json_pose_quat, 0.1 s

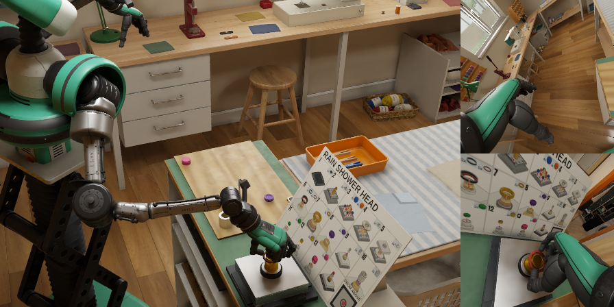R 126 -710 102, 4 2 -100, 47 -88 0, 26, tips 16 19 107, 17 75 107, 6 44 69, -9 41 61, -21 40 55. L 453 88 404, 0 0 -100, -100 0 0, 96, tips 15 12 123, 21 -106 124, 4 -106 125, -13 -107 122, -28 -104 102. Base. Camera -844 -1313 1189, 66 50 -56, 61 -80 0
{"right": {"position": [0.126, -0.710, 0.102], "rotation": [0.005, -0.970, -0.241, -0.024], "gripper": 0.026, "thumb": [0.016, 0.019, 0.107], "index": [0.017, 0.075, 0.107], "middle": [0.006, 0.044, 0.069], "ring": [-0.009, 0.041, 0.061], "little": [-0.021, 0.040, 0.055]}, "left": {"position": [0.453, 0.088, 0.404], "rotation": [0.000, -0.707, 0.707, 0.001], "gripper": 0.096, "thumb": [0.015, 0.012, 0.123], "index": [0.021, -0.106, 0.124], "middle": [0.004, -0.106, 0.125], "ring": [-0.013, -0.107, 0.122], "little": [-0.028, -0.104, 0.102]}, "base": [0.000, 0.000, 0.000]}

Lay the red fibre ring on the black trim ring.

{"right": {"position": [0.126, -0.710, 0.088], "rotation": [0.005, -0.970, -0.240, -0.025], "gripper": 0.023, "thumb": [0.016, 0.020, 0.106], "index": [0.017, 0.072, 0.106], "ring": [-0.010, 0.041, 0.061]}}
